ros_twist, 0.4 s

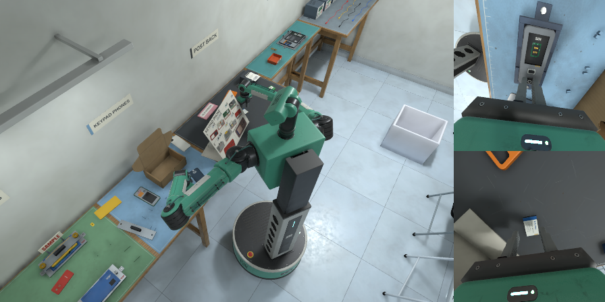R 751 -125 47, 0 0 -100, 30 -95 0, 45. L 239 494 40, 7 -12 -99, 86 50 0, 11. Base. Camera -702 619 1622, 57 -23 -79, -40 -92 -2

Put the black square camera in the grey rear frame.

right_twist: {linear: {x: 0.000, y: 0.000, z: 0.000}, angular: {x: 0.00, y: 0.00, z: 0.00}}
right_gripper: {position: 0.045}
left_twist: {linear: {x: 0.000, y: 0.001, z: -0.010}, angular: {x: 0.00, y: 0.00, z: 0.00}}
left_gripper: {position: 0.010}
cmd_vel: {linear: {x: 0.000, y: 0.000}, angular: {z: 0.000}}
